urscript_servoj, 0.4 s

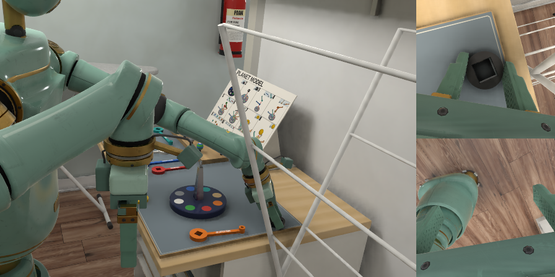R joints 139 88 -109 134 149 -128 93, 338 -367 245, 0 0 -100, 0 -100 0, 110. L joints 80 -4 -80 38 68 -65 -126, 710 1 24, 49 -11 -87, -21 -98 0, 42. Torso joints 253. Base. Camera 353 -890 601, 16 92 -36, 99 -15 7
servoj([2.4204, 1.5432, -1.9040, 2.3415, 2.6022, -2.2312, 1.6169]) # right
rq_move(0) # right
servoj([1.4034, -0.0656, -1.4015, 0.6692, 1.1944, -1.1270, -2.1921]) # left
rq_move(157) # left
set_torso([0.253])
set_base([0.000, 0.000, 0.0000])

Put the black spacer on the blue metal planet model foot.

servoj([2.4211, 1.5435, -1.9036, 2.3427, 2.6034, -2.2320, 1.6185]) # right
servoj([1.4284, -0.0324, -1.4085, 0.7447, 1.2198, -1.1800, -2.1348]) # left
rq_move(181) # left
set_base([0.000, 0.000, -0.0001])
